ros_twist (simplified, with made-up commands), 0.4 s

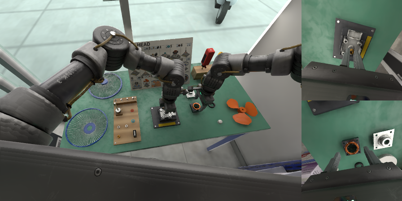R 521 -232 70, 0 0 -100, 97 26 0, 72. L 449 -45 76, 0 0 -100, -96 -26 0, 13. Camera 119 8 696, 53 6 -85, 11 -99 0

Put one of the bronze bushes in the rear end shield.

right_twist: {linear: {x: 0.000, y: 0.000, z: 0.000}, angular: {x: 0.00, y: 0.00, z: 0.00}}
right_gripper: {position: 0.072}
left_twist: {linear: {x: 0.001, y: 0.000, z: -0.007}, angular: {x: 0.00, y: 0.00, z: 0.00}}
left_gripper: {position: 0.000}
